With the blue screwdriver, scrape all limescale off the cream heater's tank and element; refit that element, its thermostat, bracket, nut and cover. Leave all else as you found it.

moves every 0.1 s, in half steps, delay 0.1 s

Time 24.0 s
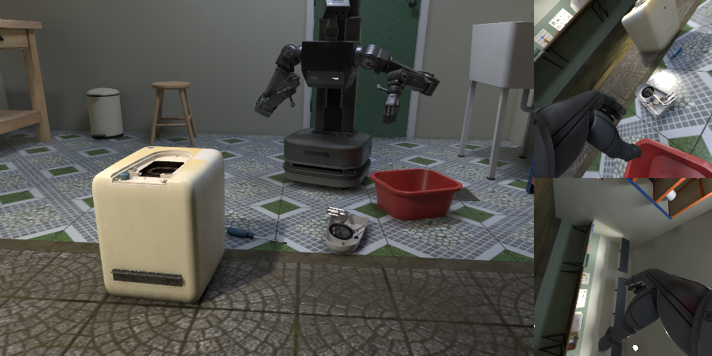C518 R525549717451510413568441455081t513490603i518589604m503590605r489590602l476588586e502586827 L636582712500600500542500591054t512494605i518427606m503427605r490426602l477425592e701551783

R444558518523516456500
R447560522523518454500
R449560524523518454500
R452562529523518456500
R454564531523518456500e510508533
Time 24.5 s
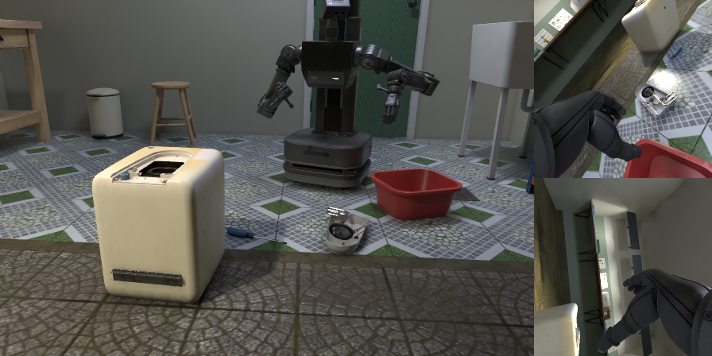C518 R515561720450538422543433439081t513490603i518589604m503590605r489590602l476588586e504589833 L636582712500600500542500591054t512494605i518427606m503427605r490426602l477425592e701551783

R458566535523520456500e510508533
R457566537521520456500
R459566540521520456500
R461566540521520456500
R465566544523522456500
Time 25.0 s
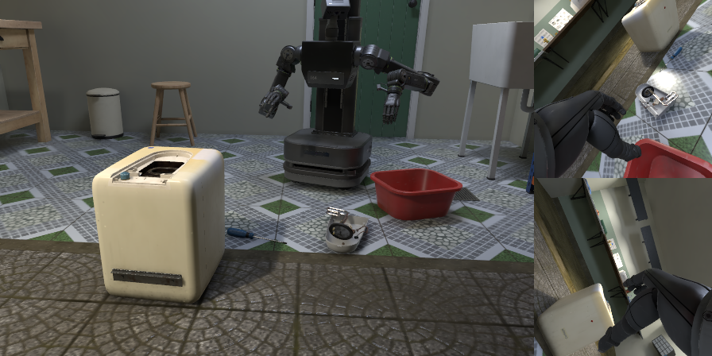C518 R506575727456563436515435426081t513490603i518589604m503590605r489590602l476588586e507590840 L636582712500600500542500591054t512494605i518427606m503427605r490426602l477425592e701551783

R466566546523522458500
R470566551523522458500
R473566555521524458500
R475566558521524458500
R477566560523524458500
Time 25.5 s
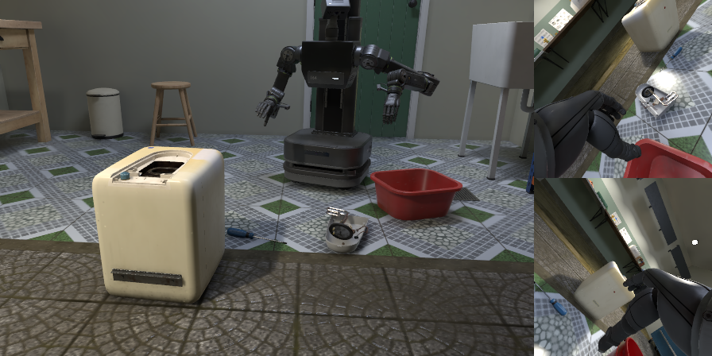C518 R501588737468582452486446417081t513490603i518589604m503590605r489590602l476588586e510591846 L636582712500600500542500591054t512494605i518427606m503427605r490426602l477425592e701551783

R477566560523524458500
R477562558523524460500
R483546542515518472500
hold
hold
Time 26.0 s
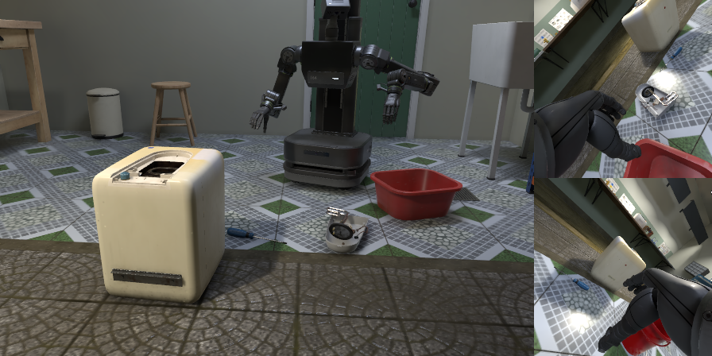C518 R497600748485593467462464415081t513490603i518589604m503590605r489590602l476588586e513592853 L636582712500600500542500591054t512494605i518427606m503427605r490426602l477425592e701551783

hold
hold
hold
B504498500
B515493500
B529486500
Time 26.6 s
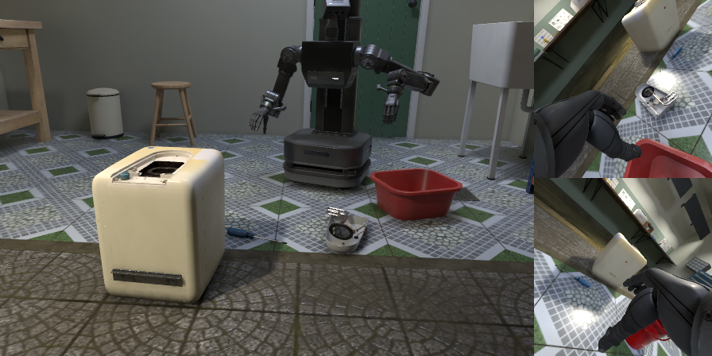C518 R497601748486594468461465415081t513490603i518589604m503590605r489590602l476588586e513592853 L636582712500600500542500591054t512494605i518427606m503427605r490426602l477425592e701551783

B541481500
B546479500
B544480500
B535483500
R502496502500500500500 B521490500
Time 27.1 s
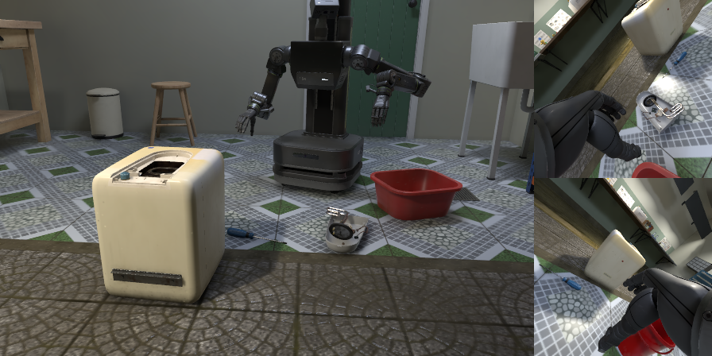C518 R480601734486594469461466415081t513490603i518589604m503590605r489590602l476588586e497592839 L619582698500600500542500591054t512494605i518427606m503427605r490426602l477425592e684551769

B509497499
B509500496
B518500493
B530500488
B540499484
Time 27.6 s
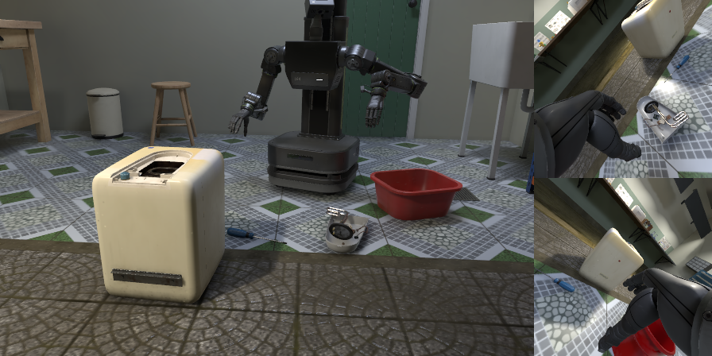C518 R473601728485594469460465415081t513490603i518589604m503590605r489590602l476588586e491592833 L612582691500600499542501591054t512494605i518427606m503427605r490426602l477425592e678551761

B549499481
B557498478
B563498476
B567498474
B569498473
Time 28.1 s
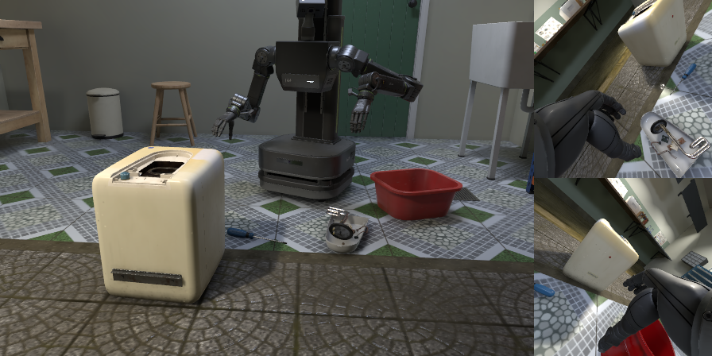C518 R455601711483594470454466418081t513490603i518589604m503590605r489590602l476588586e480592815 L591582664500600500549500587054t512494605i518427606m503427605r490426602l477425592e661551729

B569498472
B568498473
B565498474
B560498476
B554499479
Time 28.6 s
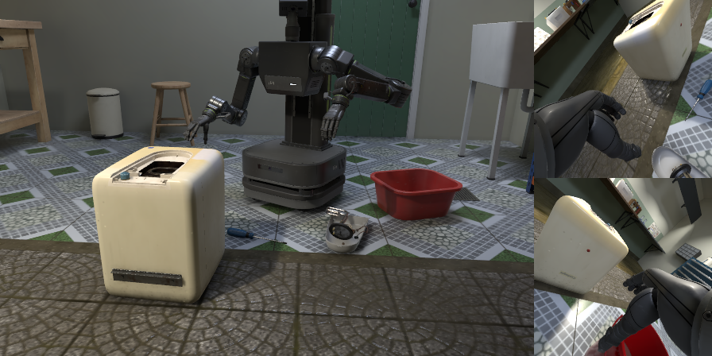C518 R429601691480594472446466423081t513490603i518589604m503590605r489590602l476588586e464592792 L559582631500600500557500582054t512494605i518427606m503427605r490426602l477425592e635551689

R500498502 B546499482
B537499486
B527499489
B516500494
B506500497
